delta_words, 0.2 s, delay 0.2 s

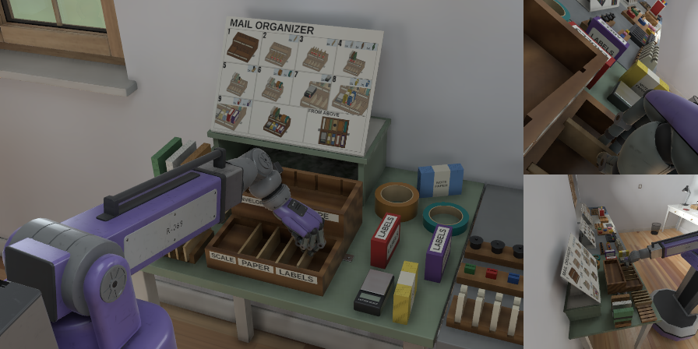R 37 978 1209, 1 100 1, 92 0 -40, 3, tips 14 39 122, 24 57 122, 6 57 122, -8 29 65, -17 31 58. Base. Camera 1822, -4 54 84, 100 7 0

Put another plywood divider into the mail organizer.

R down 9 tipaway 0 close 3t502506498i499497499m500497499r500500499l501500501 B500500500
